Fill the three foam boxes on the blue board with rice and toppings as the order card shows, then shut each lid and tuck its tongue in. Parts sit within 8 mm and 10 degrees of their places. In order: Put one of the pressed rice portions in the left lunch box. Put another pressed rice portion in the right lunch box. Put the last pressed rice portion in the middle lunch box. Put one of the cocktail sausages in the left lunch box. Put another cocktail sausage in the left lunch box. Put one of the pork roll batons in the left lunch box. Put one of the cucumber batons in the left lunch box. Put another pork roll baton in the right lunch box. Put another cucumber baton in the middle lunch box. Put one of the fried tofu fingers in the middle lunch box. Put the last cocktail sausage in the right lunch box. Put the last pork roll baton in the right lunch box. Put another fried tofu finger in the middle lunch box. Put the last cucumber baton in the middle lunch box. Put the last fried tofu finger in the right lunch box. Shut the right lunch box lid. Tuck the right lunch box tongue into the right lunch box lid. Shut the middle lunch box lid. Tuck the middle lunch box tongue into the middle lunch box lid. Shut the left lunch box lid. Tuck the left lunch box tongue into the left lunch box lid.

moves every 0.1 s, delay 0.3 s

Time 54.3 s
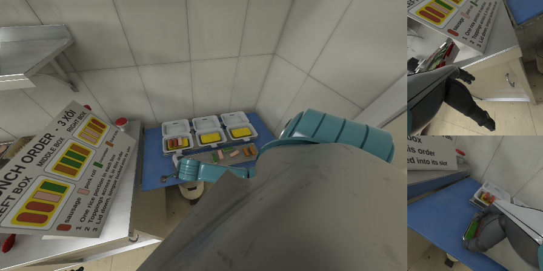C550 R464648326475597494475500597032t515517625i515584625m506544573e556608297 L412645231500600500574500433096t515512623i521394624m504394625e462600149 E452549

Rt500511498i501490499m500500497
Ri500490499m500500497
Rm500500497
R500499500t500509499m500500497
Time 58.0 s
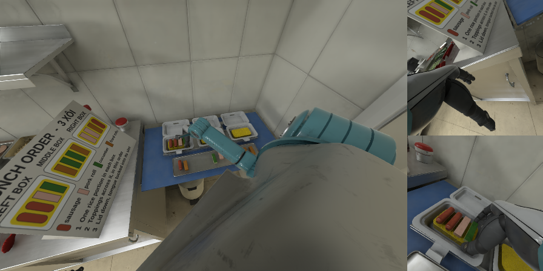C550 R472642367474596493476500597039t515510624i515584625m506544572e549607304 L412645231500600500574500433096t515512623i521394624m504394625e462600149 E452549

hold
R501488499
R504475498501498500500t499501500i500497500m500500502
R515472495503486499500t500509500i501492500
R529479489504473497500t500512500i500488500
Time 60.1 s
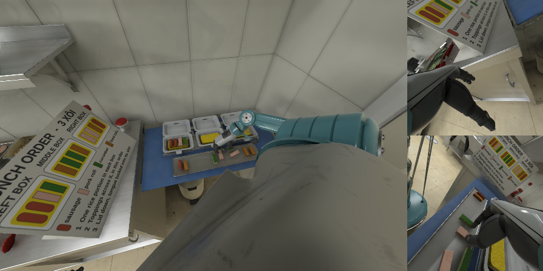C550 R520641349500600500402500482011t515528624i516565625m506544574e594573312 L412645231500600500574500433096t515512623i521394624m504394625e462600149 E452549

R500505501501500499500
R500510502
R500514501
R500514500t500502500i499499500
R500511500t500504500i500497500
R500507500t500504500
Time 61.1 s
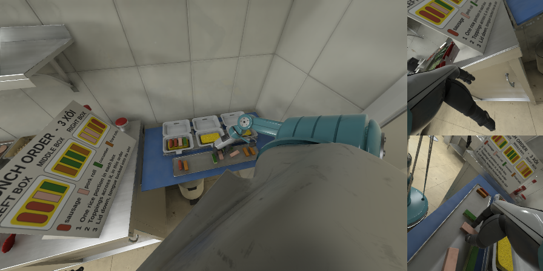C550 R520648349501600500402501482009t515530624i516564625m506543575e592576312 L412645231500600500574500433096t515512623i521394624m504394625e462600149 E452549

Rt501506498i501495498m500500497
Rt501511497i501492497
Rm500500497
Rm500500497
R500495499t500507498i501494498m500500497
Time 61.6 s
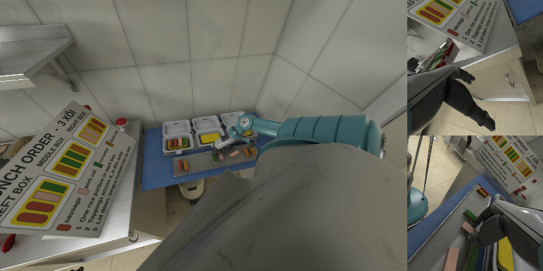C550 R520648349501600501402501482006t515532624i516562625m506544573e592576312 L412645231500600500574500433096t515512623i521394624m504394625e462600149 E452549

R500483497t500506499i501494499m500500497
R503471497t500505499i501495499m500500497
R507463501500499500500m500500497
R513466513m500500497
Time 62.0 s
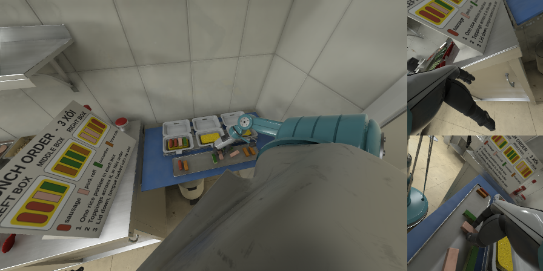C550 R520647349501600501402501482005t515533624i516562624m506544569e593576312 L412645231500600500574500433096t515512623i521394624m504394625e462600149 E452549

R523480533499499500500i500495499m500500497
R531494549499498500500t500505499
R534499556m500501498
R533501555500498500500
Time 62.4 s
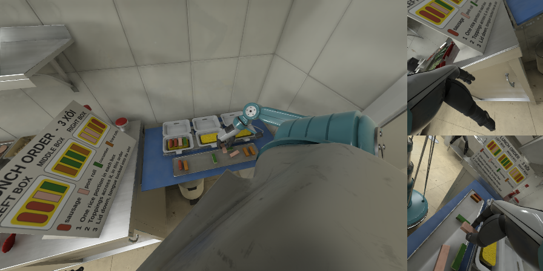C550 R524633352500600501402501481006t515533624i516562625m506544566e597570312 L412645231500600500574500433096t515512623i521394624m504394625e462600149 E452549

R531502552t501506498i501494498
R526507543500499500500
R516516526m500500501
R507522512
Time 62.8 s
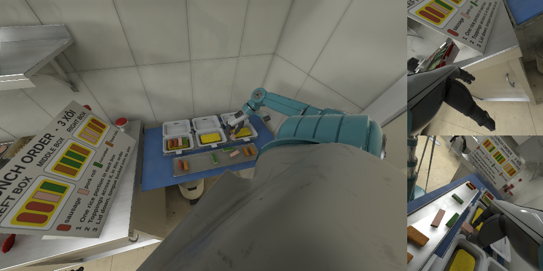C550 R537633374500600500402499478006t515532624i515562625m507545564e592568321 L412645231500600500574500433096t515512623i521394624m504394625e462600149 E452549

R502522503
R500516500t500504499i500496499
R500510500t500501500i500499500
Rt500499500i500501500m500500499
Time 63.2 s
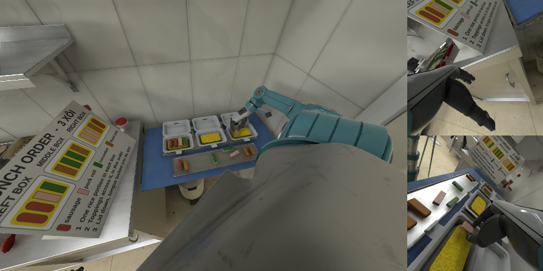C550 R543639384499600499403499477006t515533624i515562625m507545564e583570329 L412645231500600500574500433096t515512623i521394624m504394625e462600149 E452549

R500501500t500498500i500501500
Rt500497500i500502500
hold
hold
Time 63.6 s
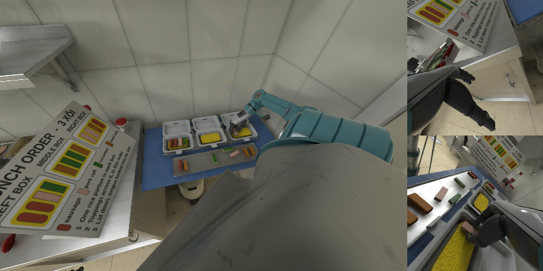C550 R543643384500600500403500477008t515531624i515564625m507545564e581572329 L412645231500600500574500433096t515512623i521394624m504394625e462600149 E452549

hold
R500487499t500499500e508489501
R498475497i500499500
R488472486497500499500t500499500i500500499m500499504
R476479473494500499500t500499500i500501500
R465489460492500498500t500499500
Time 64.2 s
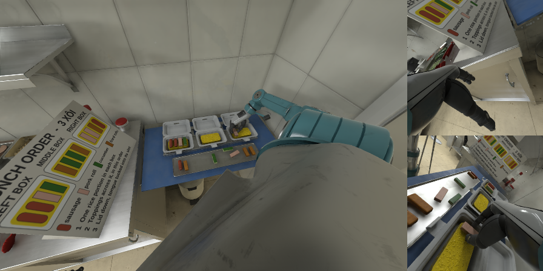C550 R543641384500600500403500478011t515529624i515565625m507545563e582571329 L412645231500600500574500433096t515512623i521394624m504394625e462600149 E452549

R459498452491500498500m500500507
R456503448490500498500e502502497
R456504448490500498500e498503501
R459507452490500498500e494507502
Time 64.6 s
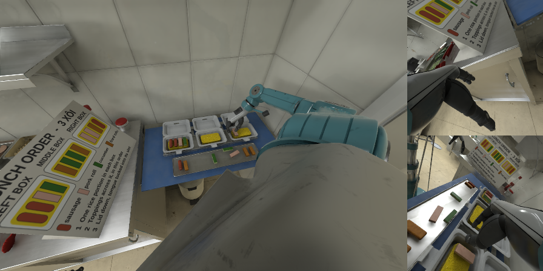C550 R535632374502600493403501478012t515528624i515566625m507544567e588566326 L412645231500600500574500433096t515512623i521394624m504394625e462600149 E452549

R465512459491500499500m500500502e490513502
R477518474
R490522489
R497516498499500501500
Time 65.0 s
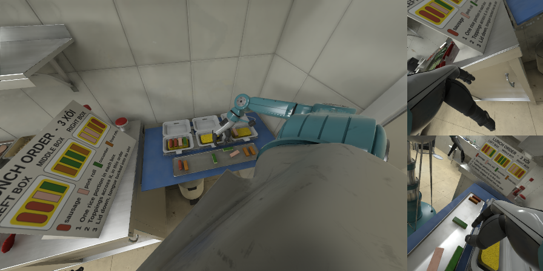C550 R517634352506598480403501477012t515528624i515566625m507544573e588567326 L412645231500600500574500433096t515512623i521394624m504394625e462600149 E452549

R500507500
R500502500500500500500
hold
hold
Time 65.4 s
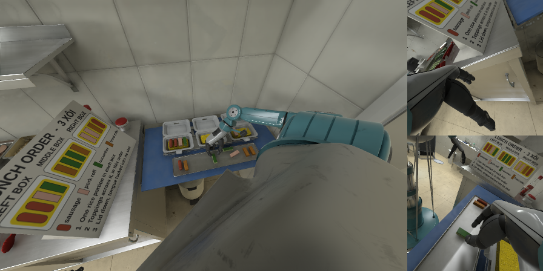C550 R511641345506597475403500477012t515528624i515566625m507543574e584573325 L412645231500600500574500433096t515512623i521394624m504394625e462600149 E452549

hold
R500504499
R501509497
R501513498
R500513499t500501500i500498500
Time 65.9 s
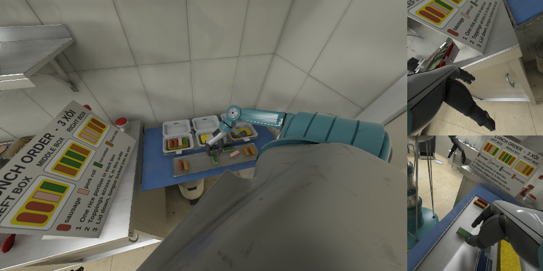C550 R511642345506597475403500477012t515528624i515566625m507543574e584573325 L412645231500600500574500433096t515512623i521394624m504394625e462600149 E452549

R499510500t500504500i500496500
R500507500i500496500
Ri500496500
Rt500503500i500496500
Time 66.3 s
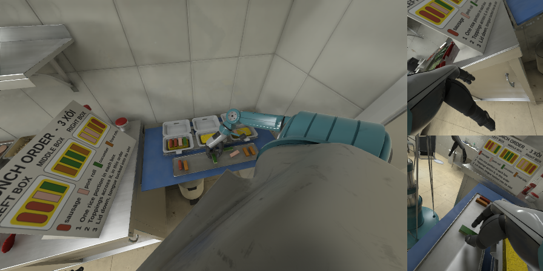C550 R511646344506597475403500477012t515528624i515566625m507543574e583576324 L412645231500600500574500433096t515512623i521394624m504394625e462600149 E452549

Ri500496500
Rt500501500i500499500
Rt500502500i500497499m500500499
Rt500506498i501493497m500500497
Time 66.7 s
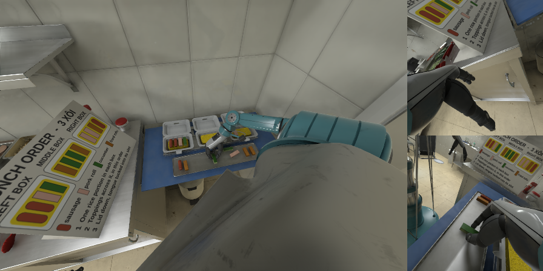C550 R511648344506597475403500477006t515532624i515562625m507543574e583577324 L412645231500600500574500433096t515512623i521394624m504394625e462600149 E452549

Rt501509497i502490496
Ri501491497m500500497
Rt501510497m500500497
Ri501492498m500500497
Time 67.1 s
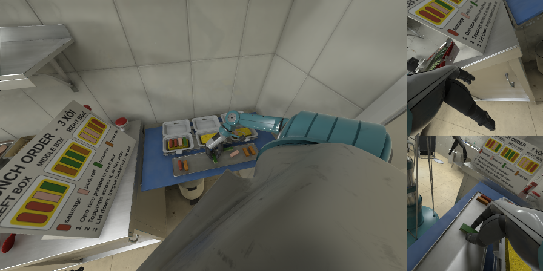C550 R511648344506597475403500477004t515532624i516559625m507544573e583577324 L412645231500600500574500433096t515512623i521394624m504394625e462600149 E452549

Rm500500497
R500496500t501508498i501492498m500500497
R500483500t501507498i501493498m500500497
R499471502t501506499m500500497
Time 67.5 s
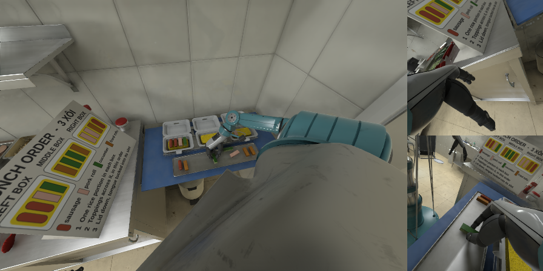C550 R511648344506597475403500477003t515533624i516559625m507544569e583577324 L412645231500600500574500433096t515512623i521394624m504394625e462600149 E452549

R498463509i501494498m500500497
R495466521t501506499m500500497
R491479542500501500500i501495498m500501498
R488493557
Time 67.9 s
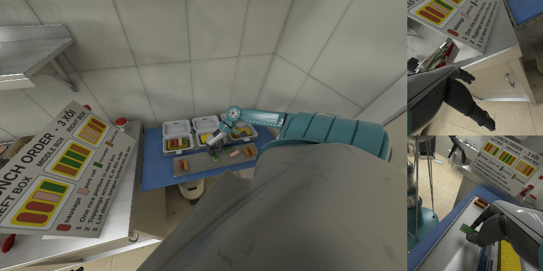C550 R511640345506597475403500477004t515533624i516559625m507544566e585573325 L412645231500600500574500433096t515512623i521394624m504394625e462600149 E452549

R487500561499501501500
R488505552
R492515532
R496522515
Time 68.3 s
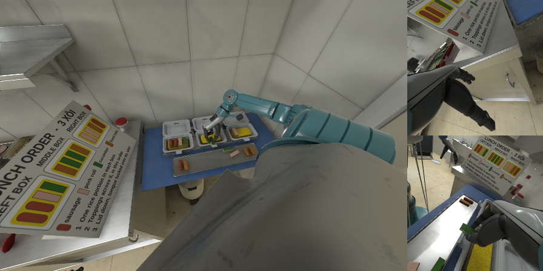C550 R507632363506597475402500478004t515533624i516559625m507545563e577572332 L412645231500600500574500433096t515512623i521394624m504394625e462600149 E452549

R499523504t501505498m500500501
R500517501t500503499i500497499
R501511500t500501500i500499500m499500500
Rt500499500i500501500m500500499
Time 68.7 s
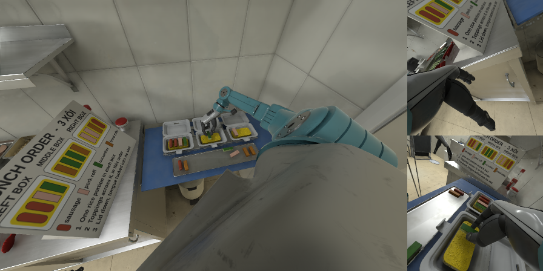C550 R504638375505596474402499479004t515533624i516560625m507545563e561578338 L412645231500600500574500433096t515512623i521394624m504394625e462600149 E452549

Rt500499500i500501500
Rt500498500i500502500
Rt500498500i500503500
Rt500498500i500502500
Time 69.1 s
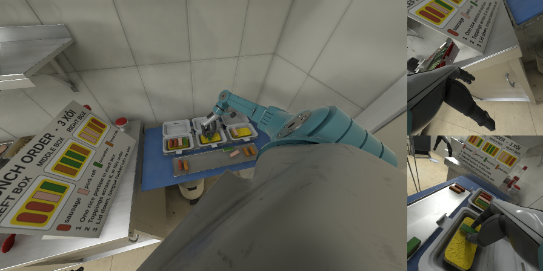C550 R505642375505597474402499479006t515532624i516561625m507545563e559579337 L412645231500600500574500433096t515512623i521394624m504394625e462600149 E452549

Rt500498500i500502500m500500502
Rm500499507
Ri499501500m499500505
Rm499500503
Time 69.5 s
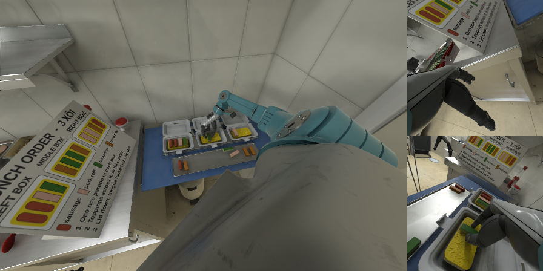C550 R505642375505597475402500479010t515530624i516563625m507545563e559579337 L412645231500600500574500433096t515512623i521394624m504394625e462600149 E452549

Rm500498504
Ri500501500m500498504
Rm500499504
R499496500500501500500
R499484499m500501502
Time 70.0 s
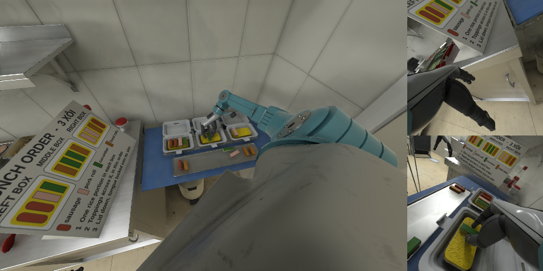C550 R505642375505597475402500479010t515529624i515565625m506544569e559579337 L412645231500600500574500433096t515512623i521394624m504394625e462600149 E452549

R497475495501506499500t500495500i500505500
R491476485503517497500t500489500i500510500
R484483475505526497500t500484500i500515500
R479491468505532497500t500486500i500513500
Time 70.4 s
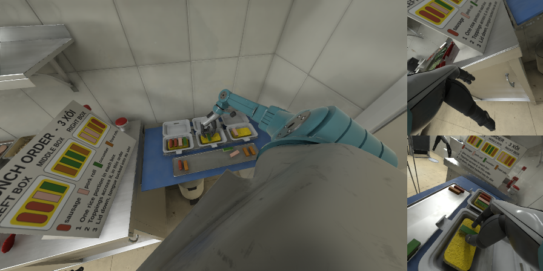C550 R504640375505597474402500480011t515529624i515566625m506543573e561578337 L412645231500600500574500433096t515512623i521394624m504394625e462600149 E452549

R476498465505534497500e529493484
R476501464505534498500e517509480
R476501465506534498500e505525476
R476501466506535498500e491540471
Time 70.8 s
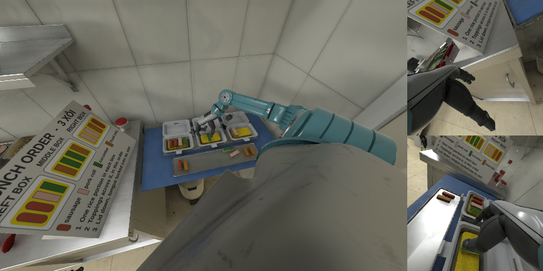C550 R499632367503598480401505512032t515515624i515579625m507543574e576573332 L412645231500600500574500433096t515512623i521394624m504394625e462600149 E452549

R475502464506538497500e474553464
R473503463507541496500e457560459
R472504462508541496500
R473507463507539496500
